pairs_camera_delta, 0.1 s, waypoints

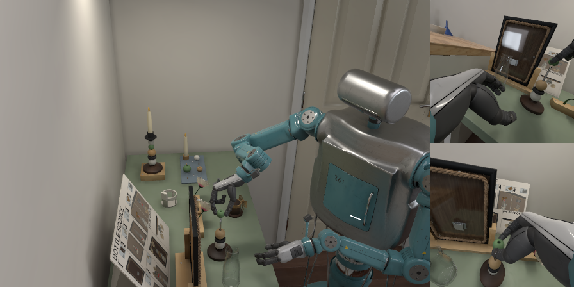R 19 234 1412, -13 99 -4, -98 -12 17, 11, tips 15 28 124, 15 65 125, 7 44 67. L 166 372 1409, -74 19 64, 59 -27 76, 54, tips 15 -12 124, 21 -81 125, 4 -81 125. Base. Camera 1068, 2 -88 -48

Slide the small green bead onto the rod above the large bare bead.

R: position x=+0 y=+6 z=+2 rotation rx=+0.0 ry=+0.1 rz=+0.0 grip=-11 thumb thumb_x=+1 thumb_y=+11 thumb_z=-3 index index_x=+2 index_y=-11 index_z=-3 middle middle_x=+0 middle_y=+0 middle_z=-1 | L: position x=+0 y=-1 z=+0 thumb thumb_x=+0 thumb_y=+0 thumb_z=+0 index index_x=+0 index_y=+0 index_z=+0 middle middle_x=+0 middle_y=+0 middle_z=+0 | base forward=+0 left=+0 turn_left=+0.0
